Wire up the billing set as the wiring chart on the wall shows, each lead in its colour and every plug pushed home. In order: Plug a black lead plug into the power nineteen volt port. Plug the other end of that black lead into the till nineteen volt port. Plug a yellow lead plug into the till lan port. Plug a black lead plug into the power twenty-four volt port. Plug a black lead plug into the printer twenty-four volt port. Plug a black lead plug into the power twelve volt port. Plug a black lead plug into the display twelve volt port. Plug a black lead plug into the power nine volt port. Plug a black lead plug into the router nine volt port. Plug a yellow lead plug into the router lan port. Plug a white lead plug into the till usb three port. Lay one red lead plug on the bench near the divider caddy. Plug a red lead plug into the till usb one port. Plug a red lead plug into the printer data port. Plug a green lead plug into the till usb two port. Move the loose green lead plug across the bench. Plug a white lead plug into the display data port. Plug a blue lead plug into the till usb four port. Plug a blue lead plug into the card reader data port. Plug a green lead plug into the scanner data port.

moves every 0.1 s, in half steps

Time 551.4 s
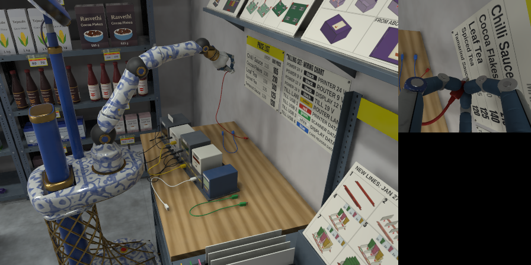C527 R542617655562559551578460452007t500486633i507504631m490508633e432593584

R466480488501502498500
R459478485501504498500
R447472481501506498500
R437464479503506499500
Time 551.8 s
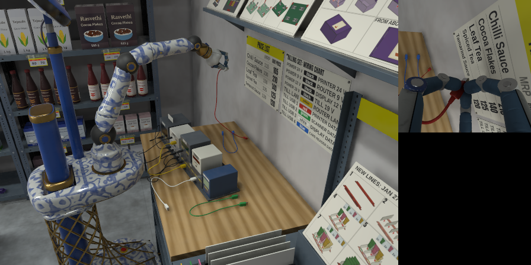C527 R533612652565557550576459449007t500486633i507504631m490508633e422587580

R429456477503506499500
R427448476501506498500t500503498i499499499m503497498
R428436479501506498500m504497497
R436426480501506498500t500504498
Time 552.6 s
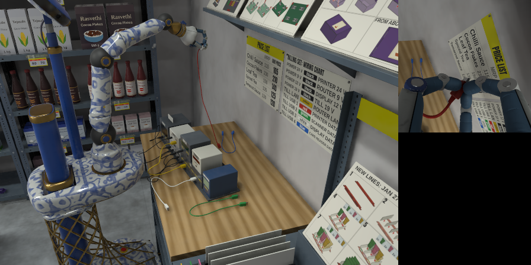C527 R507580645572550548569457442006t500486633i506503630m491508633e401580572

R490402502509502486500t500503498m503496497
R494402504511502481500
R494400504513502477500
R496402505517502475500t500504497m504495496
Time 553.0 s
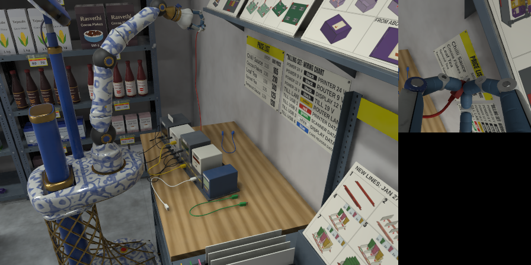C527 R506558646578537550563454437006t500486633i506503630m491508633e403581574

R495406502517502475500
R491410500517500475500
R491424500515500478500
R494444499510500483500
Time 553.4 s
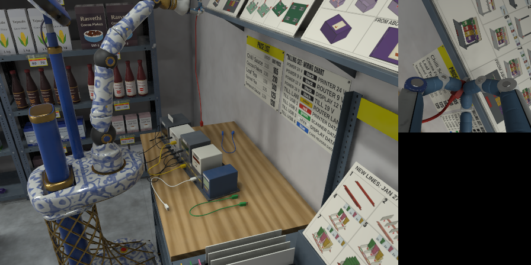C527 R504538646583517553554451431006t500486633i506503630m491508633e404581575

R497470501
R500490500502500496500t500503498i501501501m503495496
hold
hold
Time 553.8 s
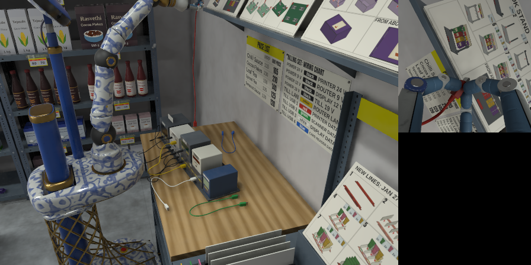C527 R504534646584513553552450430006t500486633i506504630m491508632e404581575

R500500500m503495497
hold
hold
hold
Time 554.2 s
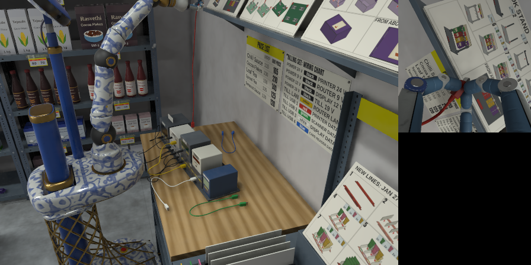C527 R504534646584512553552450430007t500486633i506504631m491508632e404581575

hold
hold
hold
hold
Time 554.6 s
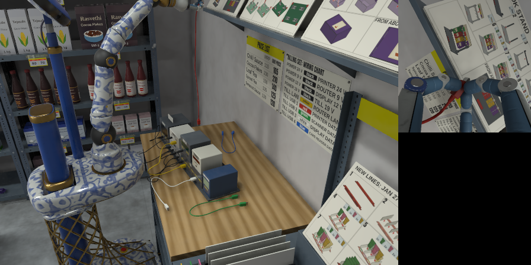C527 R504534646584512553552450430007t500486633i506504631m491508632e404581575

hold
hold
hold
hold
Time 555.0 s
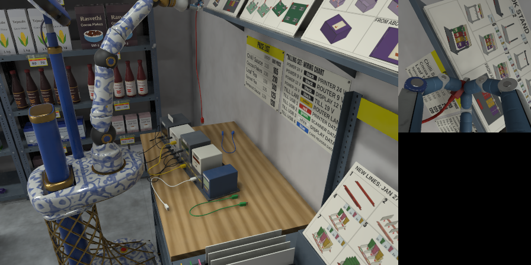C527 R504534646584512553552450430007t500486633i506504631m491508632e404581575

hold
hold
hold
hold
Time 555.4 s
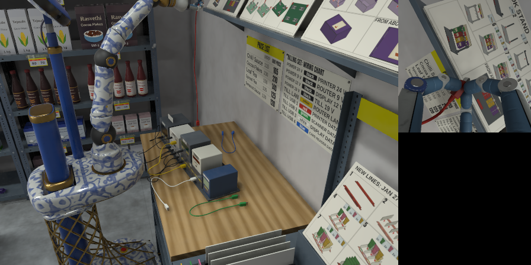C527 R504534646584512553552450430007t500486633i506504631m491508632e404581575

hold
hold
hold
hold
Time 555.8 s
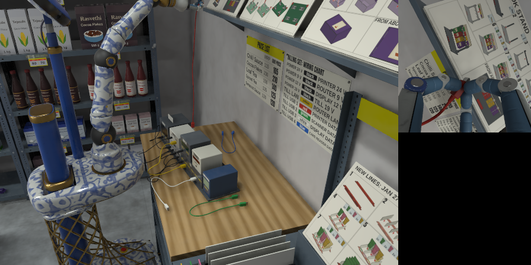C527 R504534646584512553552450430007t500486633i506504631m491508632e404581575

hold
hold
hold
hold
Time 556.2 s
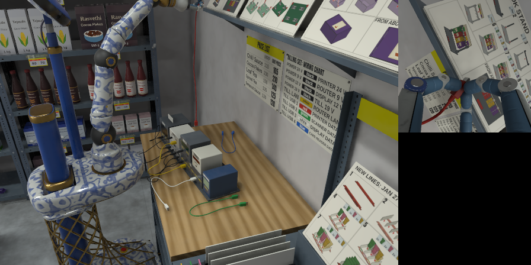C527 R504534646584512553552450430007t500486633i506504631m491508632e404581575

hold
hold
hold
hold
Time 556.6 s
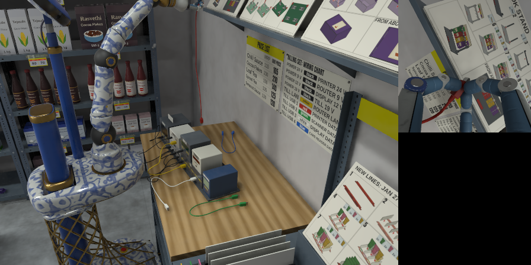C527 R504534646584512553552450430007t500486633i506504631m491508632e404581575

hold
hold
hold
hold
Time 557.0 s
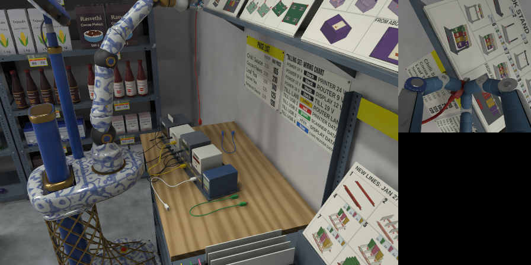C527 R504534646584512553552450430007t500486633i506504631m491508632e404581575

hold
hold
hold
hold
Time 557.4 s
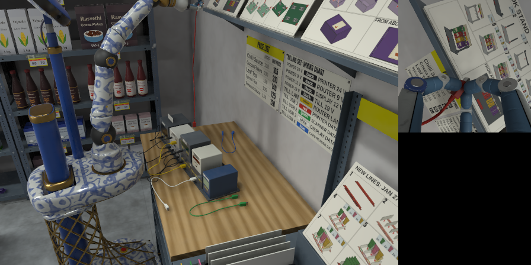C527 R504534646584512553552450430007t500486633i506504631m491508632e404581575

hold
hold
B497500500
B486499500
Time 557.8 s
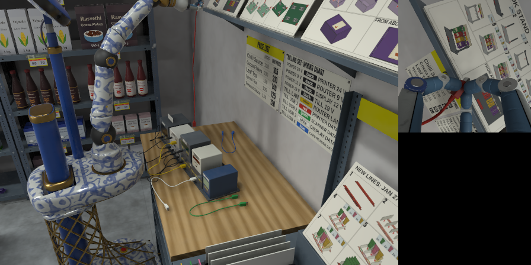C527 R504534646584512553552450430007t500486633i506504631m491508632e403581575

B470499499
Ri501501501m503494496 B457498499
B452498500
B452498500
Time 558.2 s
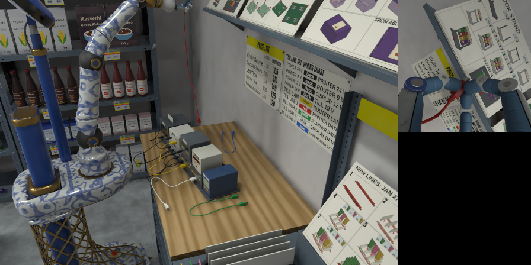C527 R488534637584512553552450430007t500486633i507504631m491508632e388581567

B457498499
Rt500502499m502495498 B468498499
Rt500503498i500499500m503495497 B484499500
Rm502496498
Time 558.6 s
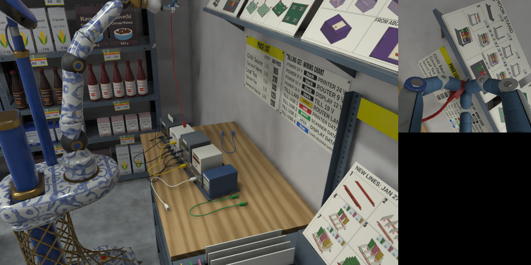C527 R476534631584512553551450430008t500485633i507505631m491508632e376581560

hold
hold
hold
hold
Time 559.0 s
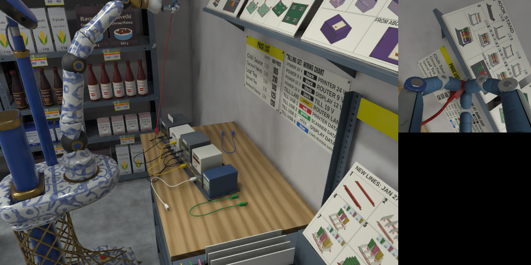C527 R476534631584512553552450430007t500485633i507504631m491508632e376581560

hold
hold
hold
hold
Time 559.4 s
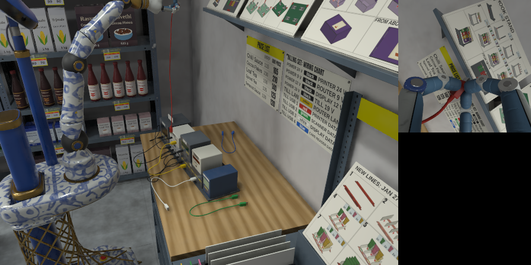C527 R477534631584512553552450430007t500485633i507504631m491508632e376581560

hold
R497500488
R493500472500502500500
R489498457499502502500
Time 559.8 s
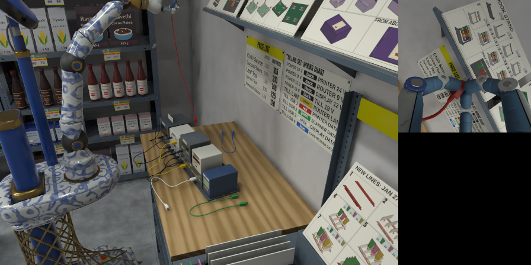C527 R476534629584512553551450430007t500485633i507504631m491508632e374580559

R489498448499502502500
R494500437499504502500
R498502426498506504500
R508502419498506504500
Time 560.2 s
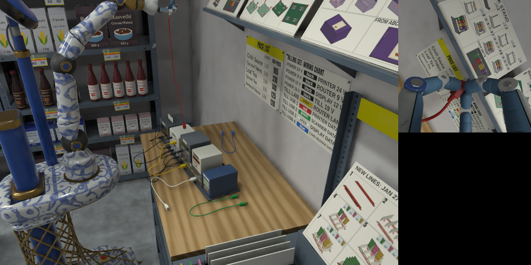C527 R475534615585514550550451429007t500485633i507504631m491508632e367579554

R519502418498506504500
R527504420498508504500
R532506420496508503500
R534506421498510504500
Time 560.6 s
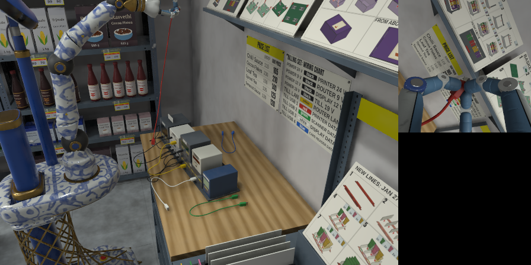C527 R479535599587516546548451427007t500485633i507504631m491508632e366579551

R534508423497510505500
R536512424497510507500
R537518427496510509500
R537524427495510511500
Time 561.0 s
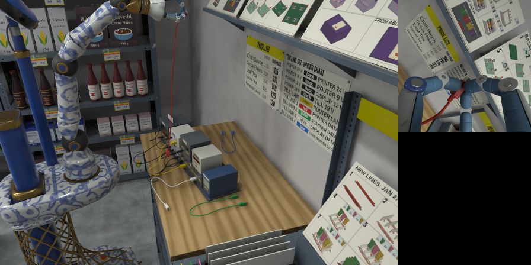C527 R488538579590522539544451425007t500485633i507504631m491508632e372580551

R538530430494510513500
R536536433493510514500
R536542439494510517500
R529548449493510519500
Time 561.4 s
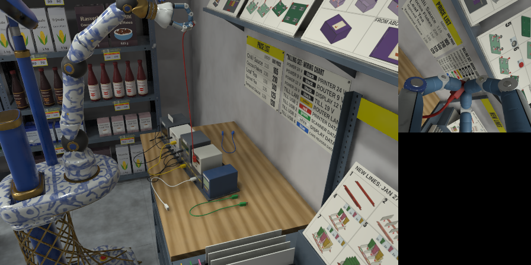C527 R496547564589533531544453424007t500485633i507504631m491508632e380581551

R523550462492510521500
R515548478493508519500
R510546489494504517500
R503536495496504513500
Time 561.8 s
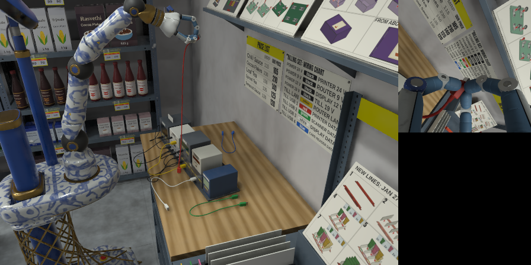C527 R499558558585547525547456424007t500485633i507504631m491508632e385582551

R501526498497504512500
R499514502
hold
hold
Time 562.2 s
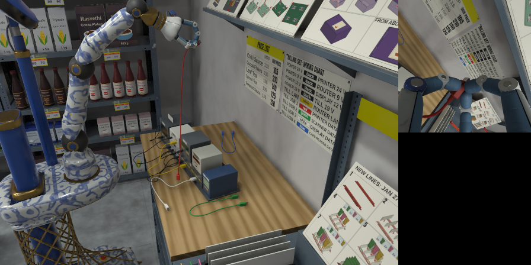C527 R499562558583551523548457423007t500485633i507504631m491508632e386582551

hold
hold
hold
hold
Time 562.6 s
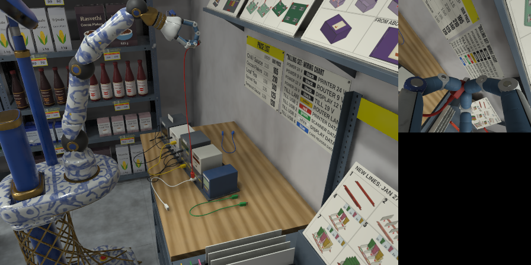C527 R499562558583551523548457423007t500485633i507504631m491508632e386583551

Ri499499499m503495496
hold
hold
hold
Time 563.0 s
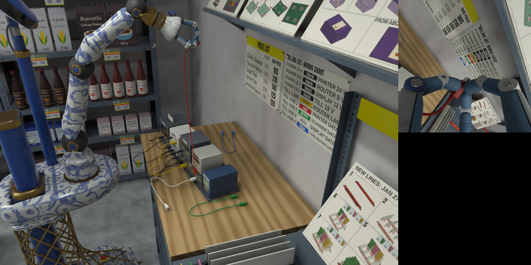C527 R499562558583551523548457423007t500485633i507503630m490508632e386583551

hold
hold
hold
hold
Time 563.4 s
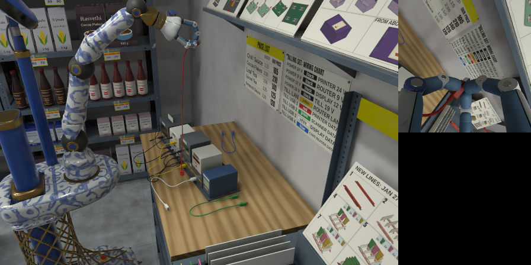C527 R499562558583551523548457423007t500485633i507503630m490508632e386583551

hold
hold
hold
hold
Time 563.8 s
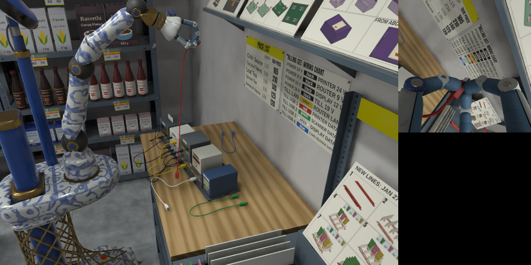C527 R499562558583551523548457423007t500485633i507503630m490508632e386583551

hold
hold
hold
hold
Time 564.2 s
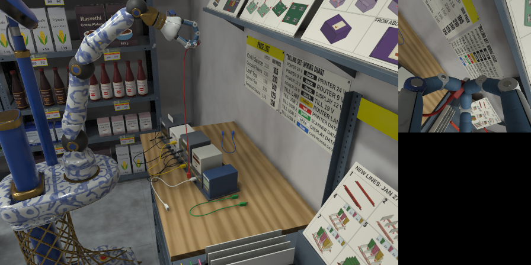C527 R499562558583551523548457423007t500485633i507503630m490508632e386583551

hold
Ri500500501
hold
hold
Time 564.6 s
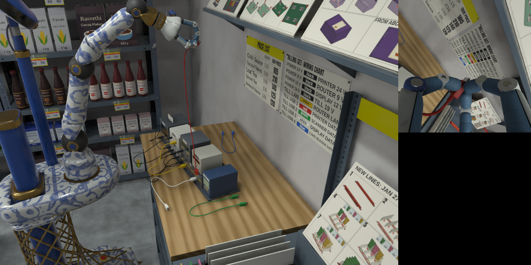C527 R499562558583551523548457423007t500485633i507503631m490508632e386583551

hold
hold
hold
hold
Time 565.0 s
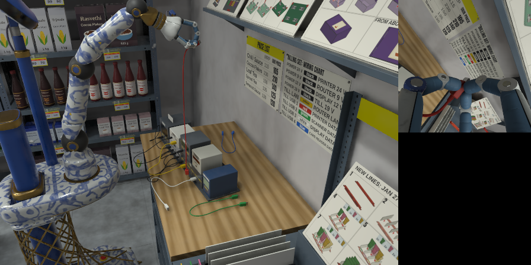C527 R499562558583551523548457423007t500485633i507503631m490508632e386583551

hold
hold
hold
hold
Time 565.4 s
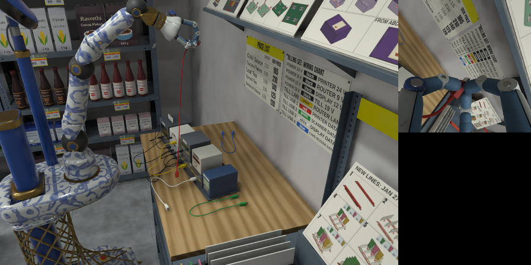C527 R499562558583551523548457423007t500485633i507503631m490508632e386583551

hold
hold
hold
hold
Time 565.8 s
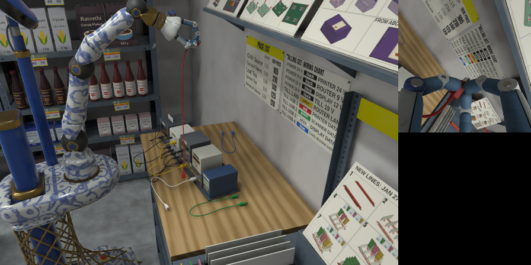C527 R499562558583551523548457423007t500485633i507503631m490508632e386583551

hold
hold
hold
hold
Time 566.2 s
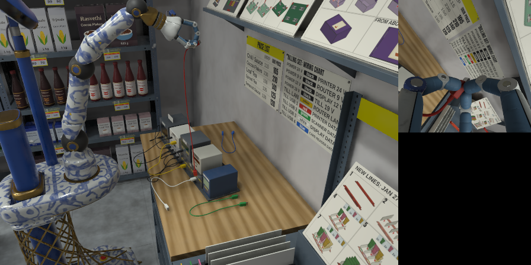C527 R499562558583551523548457423007t500485633i507503631m490508632e386583551

hold
hold
hold
hold
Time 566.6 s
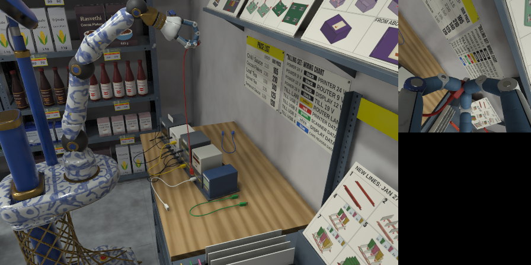C527 R499562558583551523548457423007t500485633i507503631m490508632e386583551

hold
hold
hold
hold
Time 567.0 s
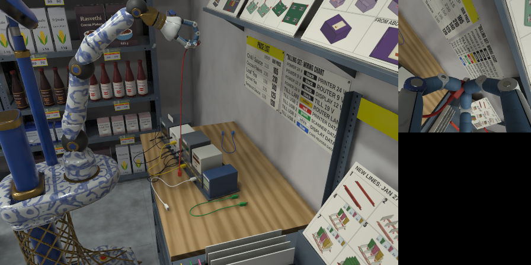C527 R499562558583551523548457423007t500485633i507503631m490508632e386583551

hold
hold
hold
hold
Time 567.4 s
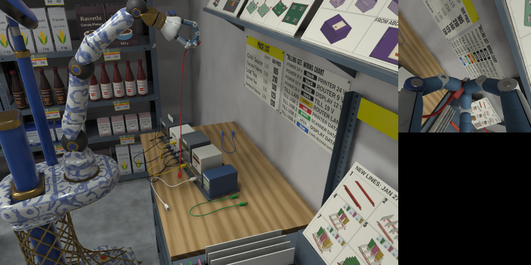C527 R499562558583551523548457423007t500485633i507503631m490508632e386583551

hold
hold
hold
hold
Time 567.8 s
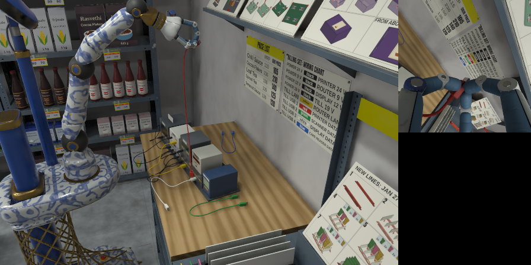C527 R499562558583551523548457423007t500485633i507503631m490508632e386583551

hold
hold
hold
hold
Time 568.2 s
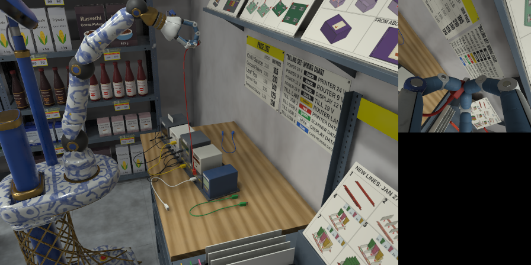C527 R499562558583551523548457423007t500485633i507503631m490508632e386583551

hold
hold
hold
hold
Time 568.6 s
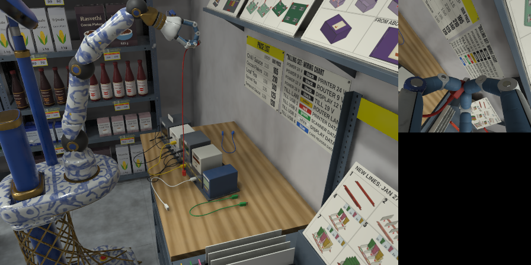C527 R499562558583551523548457423007t500485633i507503631m490508632e386583551

hold
hold
hold
hold
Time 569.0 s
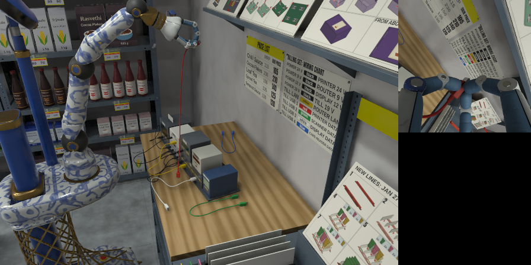C527 R499562558583551523548457423007t500485633i507503631m490508632e386583551

hold
hold
hold
hold
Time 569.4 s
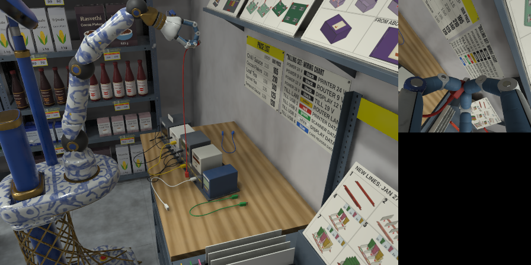C527 R499562558583551523548457423007t500485633i507503631m490508632e386583551

hold
hold
hold
hold
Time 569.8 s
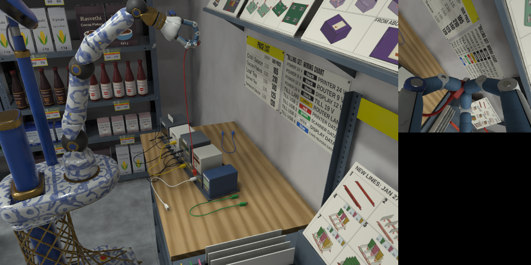C527 R499562558583551523548457423007t500485633i507503631m490508632e386583551

hold
hold
hold
hold
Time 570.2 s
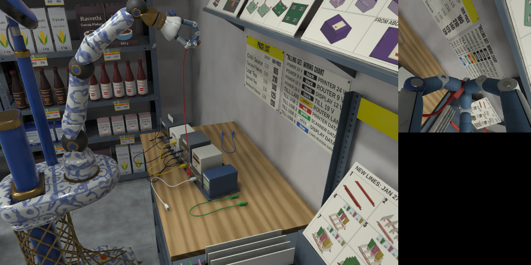C527 R499562558583551523548457423007t500485633i507503631m490508632e386583551

hold
hold
hold
hold
